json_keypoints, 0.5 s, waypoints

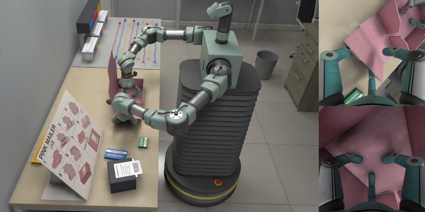R 524 2 2, 0 0 -100, -53 85 0, 47, tips 0 -31 132, 27 16 132, -28 16 132. L 507 249 55, 2 -53 -85, 0 -85 53, 56, tips 0 36 137, 31 -18 137, -32 -18 138. Base. Camera 339 1412 1105, 0 -77 -64, -100 -2 3
{"right": {"points": [523.6, 1.7, 122.1, 541.5, -26.4, 2.0, 505.5, 30.6, 2.2], "thumb": [0.0, -31.1, 132.4], "index": [27.4, 16.0, 132.2], "middle": [-27.9, 16.0, 132.1]}, "left": {"points": [505.4, 312.3, 156.4, 507.5, 216.3, 75.0, 507.5, 280.7, 34.6], "thumb": [0.0, 35.6, 137.5], "index": [31.2, -18.4, 137.4], "middle": [-31.5, -17.9, 137.6]}, "base": [0.0, 0.0, 0.000]}

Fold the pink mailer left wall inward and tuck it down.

{"right": {"points": [523.0, 1.4, 105.5, 541.4, -28.5, -14.7, 503.4, 31.8, -14.4], "thumb": [0.0, -30.3, 134.5], "index": [26.8, 16.4, 135.5], "middle": [-33.8, 17.6, 135.3]}, "left": {"points": [502.7, 254.2, 217.2, 515.3, 145.9, 154.3, 508.4, 201.4, 103.1], "thumb": [0.0, 35.4, 137.4], "index": [31.0, -18.4, 137.5], "middle": [-31.5, -17.8, 137.6]}}
